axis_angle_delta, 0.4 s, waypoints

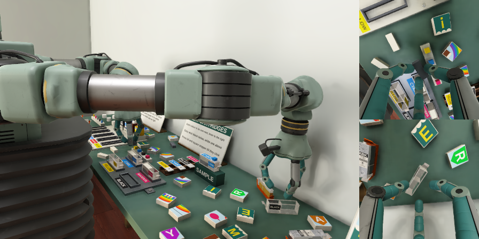R 610 -415 66, 0 0 -100, 59 81 0, 45, tips 0 -30 147, 26 15 147, -26 15 147. L 410 81 64, 13 9 -99, 98 15 14, 22, tips 0 19 146, 16 -10 146, -16 -10 145. Base. Camera 42 -746 390, 56 79 -26, 82 -56 5

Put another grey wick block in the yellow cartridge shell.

right position: 0.0 0.1 0.1; rotation: -0.95 -0.30 -0.07 0.1; gripper: 4.4; thumb: 0.0 0.0 0.0; index: 0.0 0.0 0.0; middle: 0.0 0.0 0.0
left position: -7.9 -4.8 0.0; rotation: 0.02 0.07 -1.00 8.8; gripper: 0.8; thumb: 0.0 -0.3 -0.1; index: -0.1 0.1 0.0; middle: 0.2 0.2 -0.1
base: 0.0 0.0 0.0
